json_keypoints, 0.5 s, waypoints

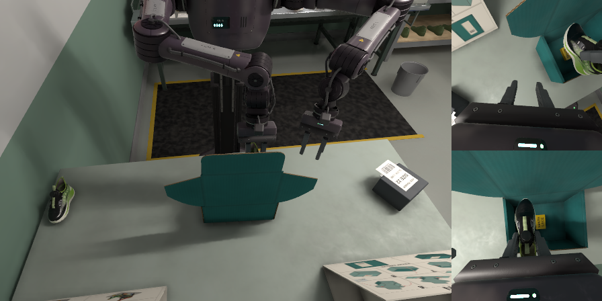R 537 56 187, 33 0 -95, -1 -100 0, 32. L 531 229 201, 32 -18 -93, -50 -87 0, 39. Base. Camera 1066 -61 839, -66 3 -75, 5 100 -1
{"right": {"points": [498.2, 56.1, 300.8, 537.4, 81.4, 187.3, 537.2, 29.7, 187.5]}, "left": {"points": [492.5, 250.8, 312.2, 516.6, 203.3, 200.8, 546.0, 254.3, 200.9]}, "base": [0.0, 0.0, 0.000]}

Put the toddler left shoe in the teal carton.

{"right": {"points": [515.8, 55.8, 248.3, 555.3, 65.4, 134.9, 555.2, 45.4, 134.9]}, "left": {"points": [492.8, 249.9, 312.3, 517.0, 202.5, 200.8, 546.3, 253.5, 201.0]}, "base": [0.4, 0.1, 0.001]}
